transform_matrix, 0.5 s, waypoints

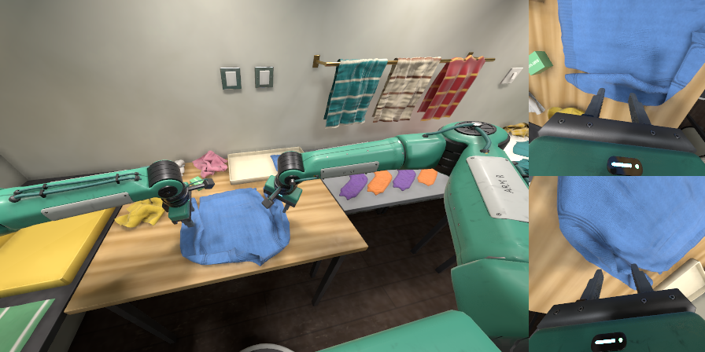R 551 -152 866, 26 6 -96, 59 78 21, 52. L 558 146 870, 24 -1 -97, -97 -3 -24, 45. Base. Head -12 38. Camera 139 -18 1344, 76 -16 -62, -21 -98 0
right matrix: -0.768 0.585 0.261 0.551 0.619 0.783 0.065 -0.152 -0.166 0.211 -0.963 0.866; gripper: 0.052
left matrix: 0.031 -0.971 0.237 0.558 -0.999 -0.033 -0.005 0.146 0.013 -0.236 -0.972 0.870; gripper: 0.045
base: 0.000 0.000 0.000
head: -0.208 0.670

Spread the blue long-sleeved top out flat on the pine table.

right matrix: -0.984 0.159 0.075 0.651 0.162 0.986 0.038 -0.156 -0.068 0.050 -0.996 0.859; gripper: 0.057
left matrix: 0.061 -0.997 0.040 0.672 -0.998 -0.061 -0.009 0.171 0.011 -0.039 -0.999 0.856
base: 0.000 0.000 -0.001
